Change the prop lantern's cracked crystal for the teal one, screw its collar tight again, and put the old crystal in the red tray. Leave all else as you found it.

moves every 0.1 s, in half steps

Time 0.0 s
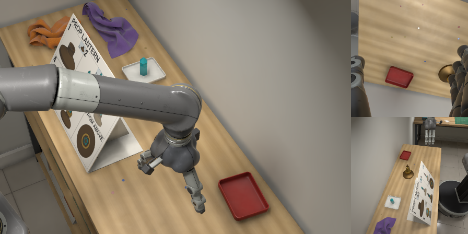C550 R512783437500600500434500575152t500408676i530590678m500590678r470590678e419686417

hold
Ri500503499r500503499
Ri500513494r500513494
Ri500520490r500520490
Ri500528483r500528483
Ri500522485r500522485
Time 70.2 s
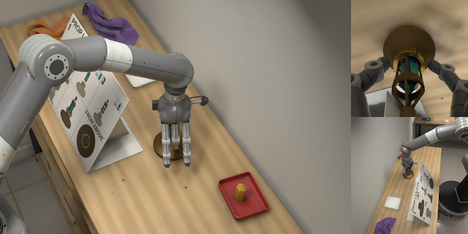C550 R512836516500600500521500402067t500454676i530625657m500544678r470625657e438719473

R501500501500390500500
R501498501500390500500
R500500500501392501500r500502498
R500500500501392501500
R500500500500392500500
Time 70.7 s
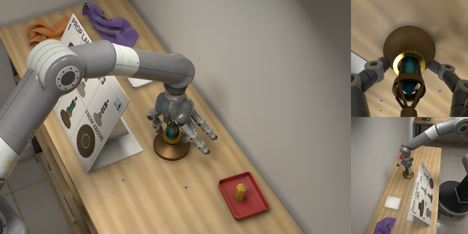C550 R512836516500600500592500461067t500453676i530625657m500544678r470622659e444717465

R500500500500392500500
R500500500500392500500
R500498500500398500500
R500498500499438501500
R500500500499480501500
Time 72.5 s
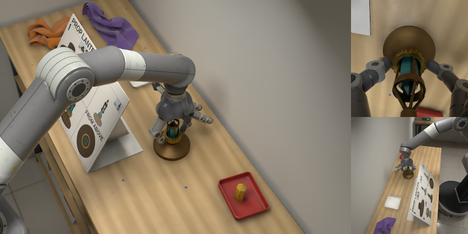C550 R513837516500600499581500558060t500457676i530624657m500540678r470622660e450717459

Rt500505500m500495500r500503497
Rt500505500m500495500
R500500500500504500500t500501500m500495500
R500500500500512500500t500503500m500495499r500503497
R500500500500528500500t500511498i500497503m500482496r500500499
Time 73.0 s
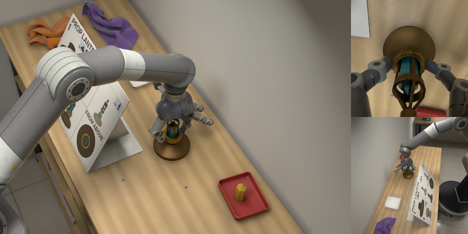C550 R513837516500600499586500552054t500459676i530624657m500536678r470621661e449717460

R500500500500562500500t500520495i500493506m500471491r500497503
R500500500501594499500t500522494i500491508m500468489r500494505
R499500499501608499500t500523494i500492506m500467489r500494505
R499498499500610500500i500492506r500493505
R500500500500610500500i500493505r500494504
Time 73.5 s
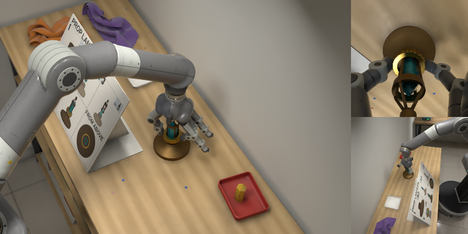C550 R513837516500600500593500462051t500461675i530610669m500535678r470611668e444717465

R500500500500610500500r500496503
R499498499500610500500r500495503
R499500501500610500500
R499500501500610500500i500502499r500498501
R497498500500610500500r500497501
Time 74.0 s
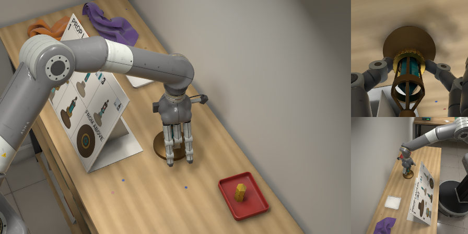C550 R512837516500600500512500401051t500461675i530607671m500535678r470606671e438720473

R499500501499610499500r500496502
R499500501499608499500
R499498501500596500500r500495503
R499498501500582500500
R499498501500568500500
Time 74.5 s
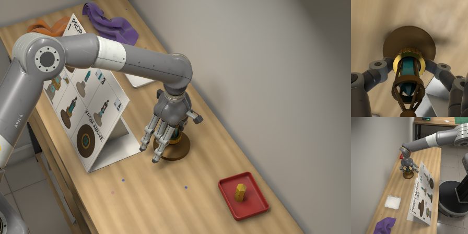C550 R512837516500600500429500430051t500461675i530608670m500535678r470599675e431724481

R500498500500554500500
R503498494500530500500
hold
hold
R501500496499522499500
